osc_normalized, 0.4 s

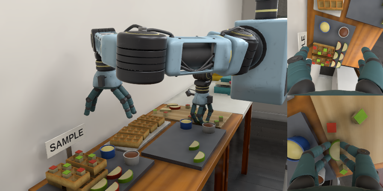R 328 -176 879, 0 0 -100, -23 -97 0, 20, tips 19 -18 131, 19 18 131, -19 19 131, -19 -19 131. L 416 328 1061, 0 0 -100, -95 -32 0, 112, tips 19 71 128, 19 -71 128, -19 -71 128, -19 71 128. Base. Camera -127 889 1331, 57 -78 -28, -81 -58 -4

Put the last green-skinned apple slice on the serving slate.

[0.000, 0.003, 0.030, 0.000, 0.000, 0.000, 0.95, 0.000, 0.020, -0.011, 0.000, -0.033, -0.016, 0.000, -0.028, -0.011, 0.000, 0.029, -0.011, 0.000, 0.000, 0.000, 0.000, 0.000, 0.000, -1.00, 0.000, 0.000, 0.000, 0.000, 0.000, 0.000, 0.000, 0.000, 0.000, 0.000, 0.000, 0.000, 0.000, 0.000, 0.000]
